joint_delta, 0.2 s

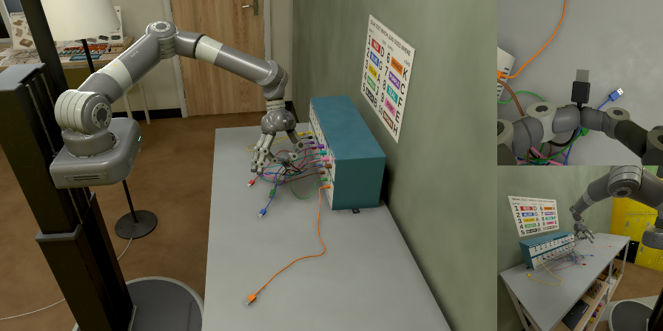R joints -65 74 -76 98 35 69 124, 628 58 180, 9 -41 -91, -96 -28 4, 0, tips 0 -11 159, 30 95 176, 0 8 161, -30 95 176. Torso joints 893. Base. Camera 510 -1015 893, 0 83 -55, 100 -4 -5

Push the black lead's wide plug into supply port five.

R465479501526513445450500t500516488i500500500m500476482r500500500 B500500500
